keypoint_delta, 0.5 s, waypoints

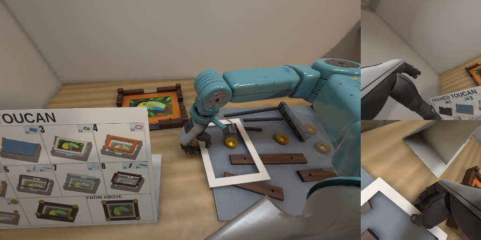R 67 423 248, 46 89 5, -88 46 -10, 26, tips 15 27 124, 24 68 126, 6 68 125. L -297 -24 77, -15 95 27, 44 31 -84, 96, tips 15 12 123, 21 -106 124, 4 -106 125. Base. Head -28 49. Camera 458, 0 75 66, 100 0 0

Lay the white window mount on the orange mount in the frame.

R491503498518485503514496502t500499500i500501499m500500500 L500500500 B500500500
